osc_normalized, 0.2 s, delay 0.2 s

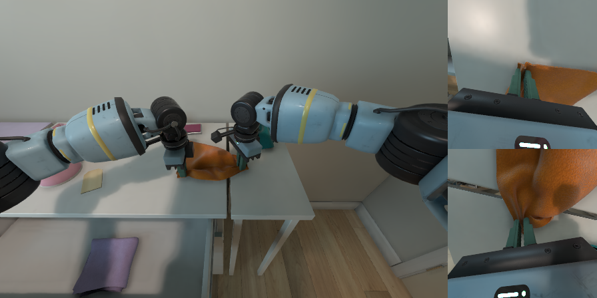R 593 -59 836, 1 2 -100, 90 43 1, 7. L 564 131 836, 1 0 -100, 100 4 1, 8. Base. Head 0 42. Camera 219 0 1245, 74 0 -67, 0 -100 0

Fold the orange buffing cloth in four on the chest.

[0.000, 0.001, 0.021, -0.006, 0.000, -0.013, 0.86, 0.000, 0.003, 0.025, 0.000, 0.000, 0.000, 0.86, 0.000, 0.000, 0.000, 0.000, 0.000]
